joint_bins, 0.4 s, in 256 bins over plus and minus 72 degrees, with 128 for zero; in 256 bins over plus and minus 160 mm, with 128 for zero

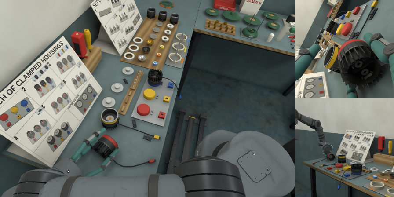R joints -46 32 100 61 -91 110 -36, 448 -68 860, -32 -93 -17, -90 36 -25, 93. Torso joints 826. Base. Camera 272 209 1521, 10 -62 -78, -96 -28 10

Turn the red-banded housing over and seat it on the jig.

129 126 130 126 126 132 126 140 128 128 128 128
